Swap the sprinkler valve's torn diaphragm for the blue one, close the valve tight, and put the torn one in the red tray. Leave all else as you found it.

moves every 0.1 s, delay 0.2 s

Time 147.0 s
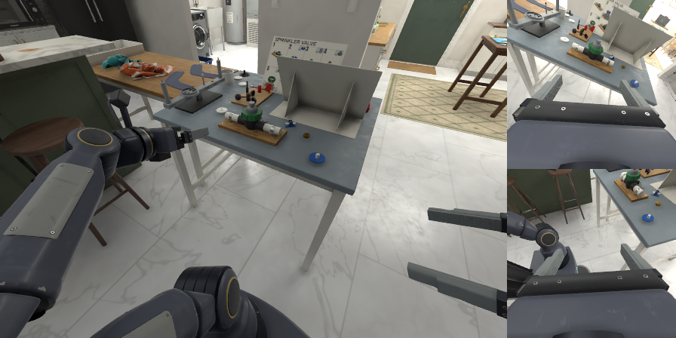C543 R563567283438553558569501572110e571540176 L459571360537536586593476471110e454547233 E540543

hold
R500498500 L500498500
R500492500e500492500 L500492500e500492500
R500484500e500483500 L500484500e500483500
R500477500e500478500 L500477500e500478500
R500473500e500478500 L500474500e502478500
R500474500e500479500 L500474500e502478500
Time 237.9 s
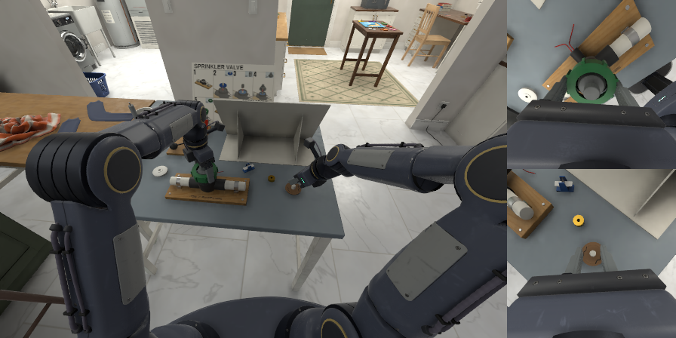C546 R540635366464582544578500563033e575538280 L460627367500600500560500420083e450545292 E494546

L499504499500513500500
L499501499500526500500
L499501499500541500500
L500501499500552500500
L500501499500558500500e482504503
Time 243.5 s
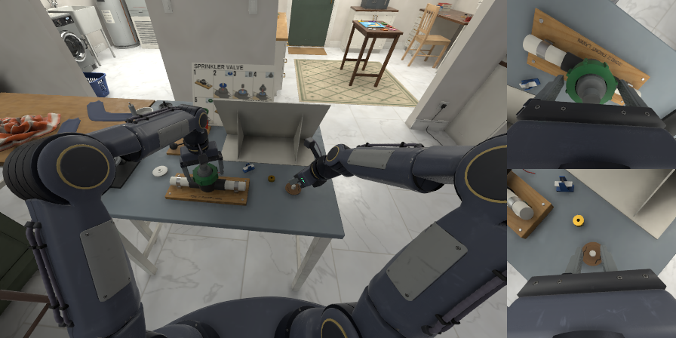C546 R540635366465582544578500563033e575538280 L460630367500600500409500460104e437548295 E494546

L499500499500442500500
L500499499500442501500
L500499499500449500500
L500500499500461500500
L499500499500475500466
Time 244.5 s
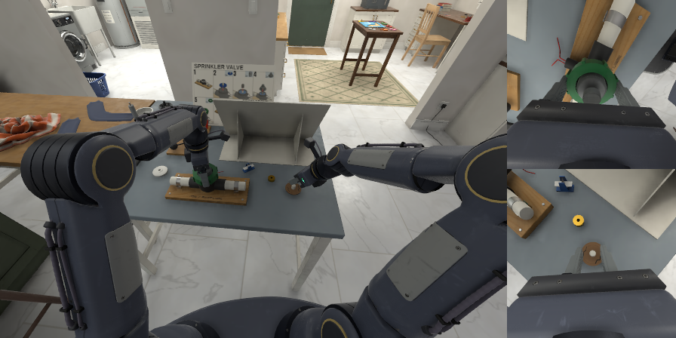C546 R540635366464582544578500563033e575538280 L460630367500600500521500402083e446546294 E494546

L500500499500507500500
L500500499500519500500
L500500499501533500500
L500500499501546500500
L500500499500555500500
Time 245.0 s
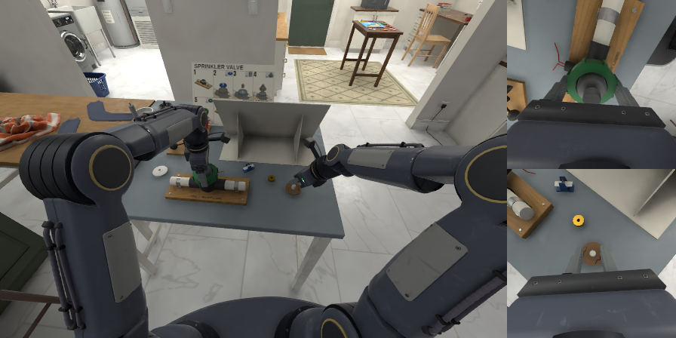C546 R540635366464582544578500563033e575538280 L460630367500600500502500400083e445546294 E494546

L500500499500559500500
L500500498500559500500
L500500498500558499500
L500500498500558499500
L500500498500558499500
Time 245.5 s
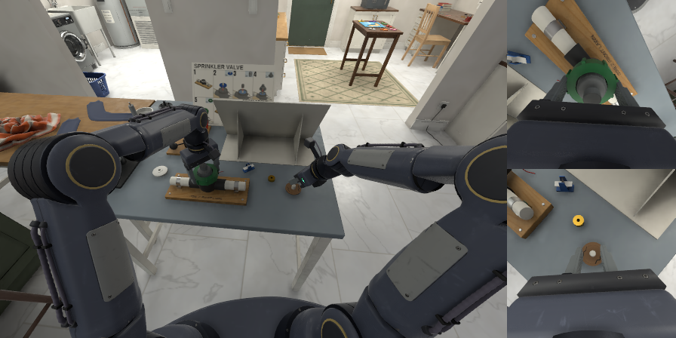C546 R540635366464582544578500563033e575538280 L460630367499600500423499437083e439548295 E494546

L499500498500560499500
L499500498500558499500
L499500498500559499500
L499500498500558500500e485509505
L499500498500559500500
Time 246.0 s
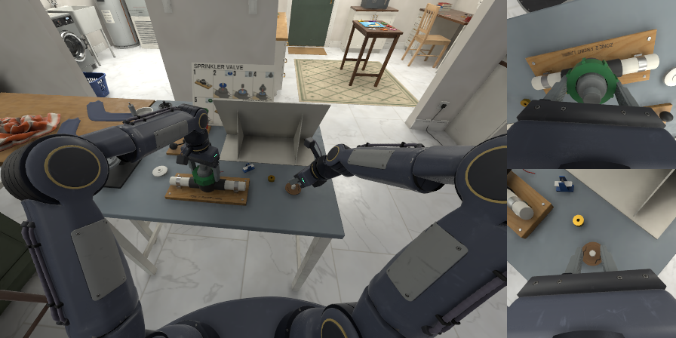C546 R540635366464582544578500563033e575538280 L460630367500600500408499538083e433550296 E494546

L499500498499559500500
L498500498499558500500
L498500498499559500500
L498500498499559500500
L498500499499558500500
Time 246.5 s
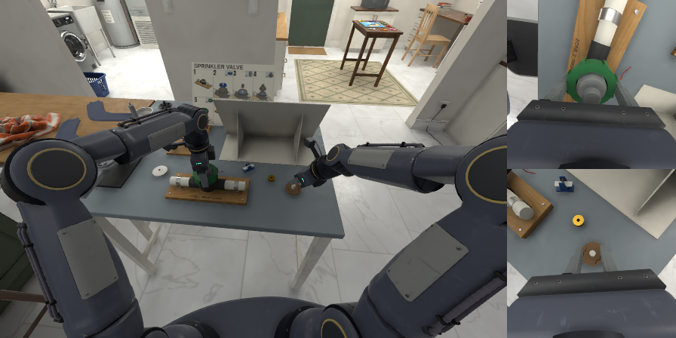C546 R540634366464582544578500563033e575538280 L460630367500600500500500600083e426554298 E494546

L498500499500558500500
L498500499500558500500
L498500499500551501500
L498500499500539501500
L499499499500525501500
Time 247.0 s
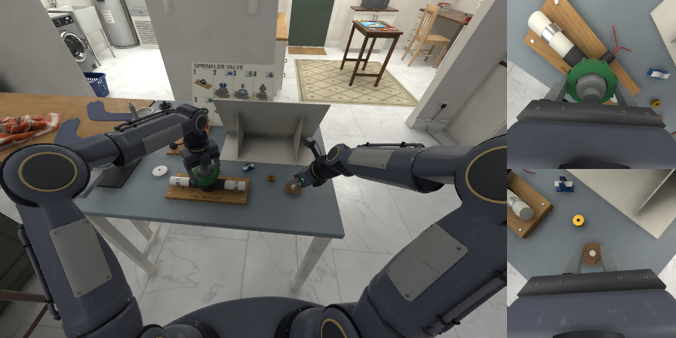C546 R540634366464582544578500563033e575538280 L460630367500600500582500557083e421558300 E494546

hold
hold
L499499500500500501500
hold
hold
L499499500500500501522
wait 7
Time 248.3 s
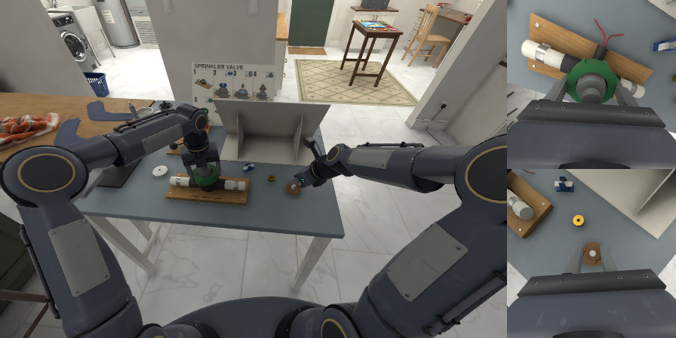C546 R540634366465582544578500563033e575538280 L460630367500600500598500521083e419559301 E494546

hold
L500500498500500500500
L500500498500493500500
L500499499500482500500
L500499499500467500500
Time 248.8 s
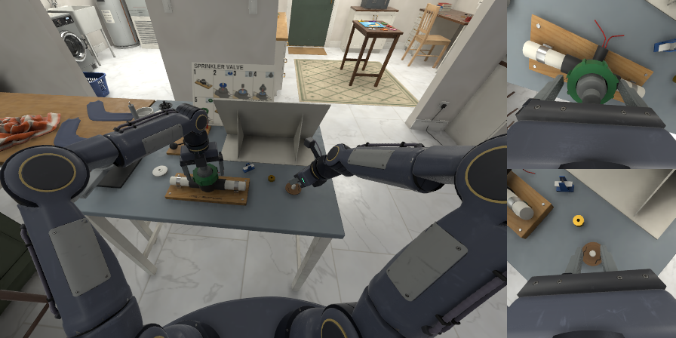C546 R540634366465582544578500563033e575538280 L460630367500600500598500521105e419559301 E494546

L500499499500453500500
L500499499500445500500e507495498
L500499499500443500500
L499500499500441500500
L500499499500441500500
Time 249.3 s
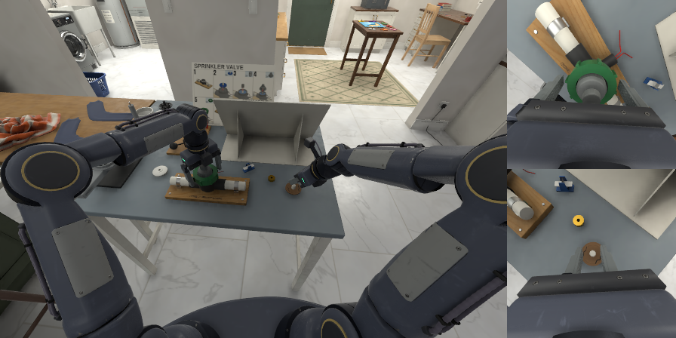C546 R540634366465582544578500563033e575538280 L460630367500600500565500576105e422557300 E494546

L500499499500442500500
L500499499500440500500
L500499499500441500500
L500499499500442500500
L500499499500442500500
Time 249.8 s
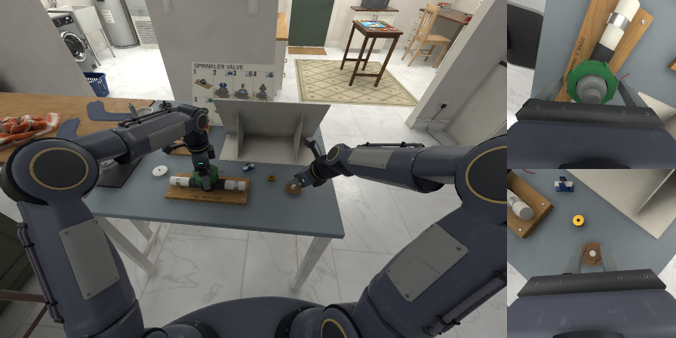C546 R540634366465582544578500563033e575538280 L460630367500600500463500593105e428552298 E494546

L500500499500442500500
L500500499500442500500
L499499499500441500500
L499499499500442500500
L500499499500441500500e510497500
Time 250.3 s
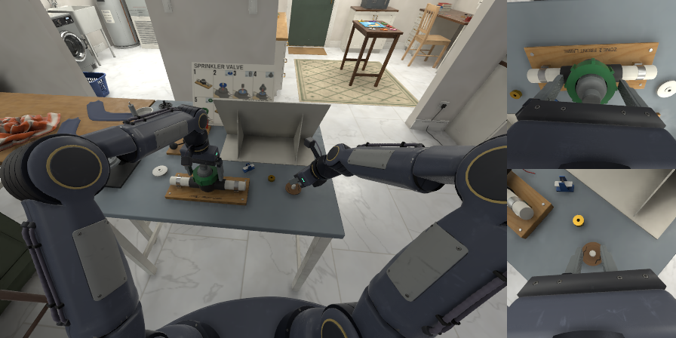C546 R540634366465582544578500563033e575538280 L460630367500600500401500512105e434549296 E494546

L500499499500442500500
L500499499500441500500
L500499499500443500500
L500499499500443500500
L500500499500449500500
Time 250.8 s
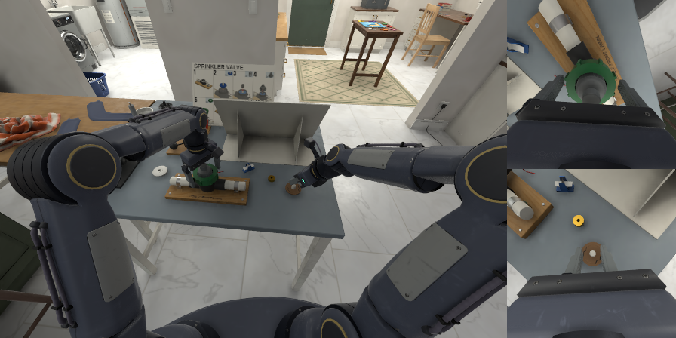C546 R540635366465582544578500563033e575538280 L460630367500600500442500418105e440547295 E494546

L500500499500460500500
L500500499500475500465
L499499499500489500500
hold
hold
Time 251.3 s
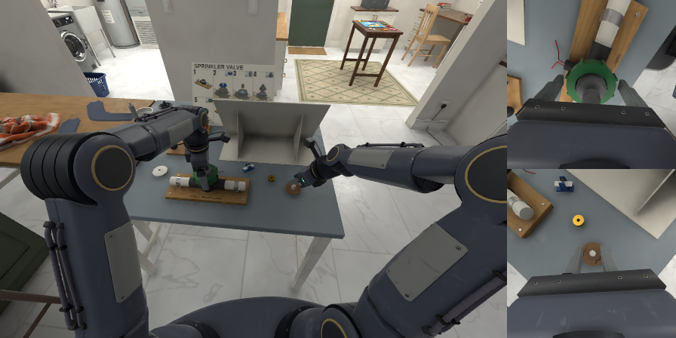C546 R540635366465582544578500563033e575538280 L460631367500600500516500401105e446546294 E494546

hold
hold
hold
hold
L500499499500507500500
L500500499500518500500
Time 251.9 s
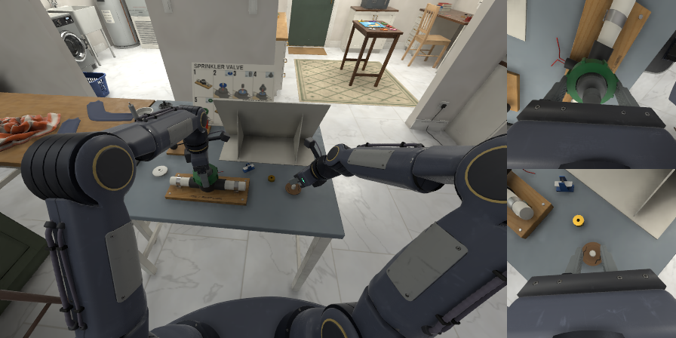C546 R540635366464582544578500563033e575538280 L460630367500600500521500402083e446546294 E494546

L500500499500533500500
L500500499500547500500
L500500499500556500500
L500500498500557500500
L500500498500558500500
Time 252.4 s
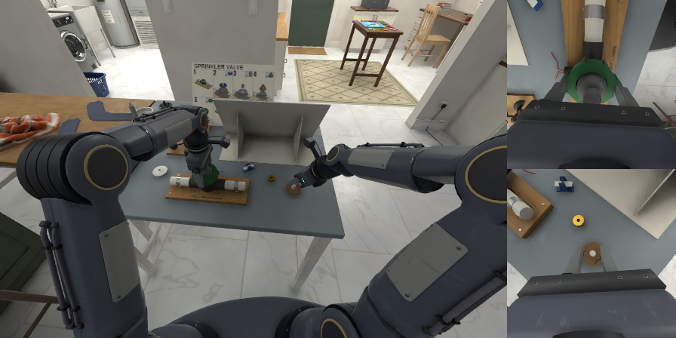C546 R540634366464582544578500563033e575538280 L460631367500600500476500403083e443547295 E494546

L500500498500559500500
L500500498500559499500
L500500498500558499500
L500500497500560499500
L499500497500559500500
